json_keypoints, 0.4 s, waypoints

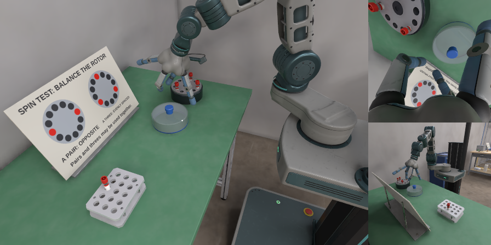R 604 24 140, 42 -5 -90, 12 99 0, 28, tips 0 -24 157, 123 0 139, 0 23 157, -122 0 140. Camera 218 687 610, 33 -68 -65, -91 -40 -4
{"arm": {"points": [553.4, 29.8, 248.7, 601.4, 0.0, 140.2, 607.3, 48.1, 140.4], "thumb": [0.0, -24.1, 157.4], "index": [122.9, 0.0, 139.2], "middle": [0.0, 23.4, 157.4], "ring": [-122.0, 0.0, 139.7]}}

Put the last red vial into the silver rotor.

{"arm": {"points": [546.3, 167.5, 252.8, 598.7, 147.0, 144.2, 595.9, 194.3, 144.3], "thumb": [0.0, -23.1, 157.4], "index": [124.3, 0.0, 137.8], "middle": [0.0, 23.3, 157.5], "ring": [-124.3, 0.0, 138.4]}}
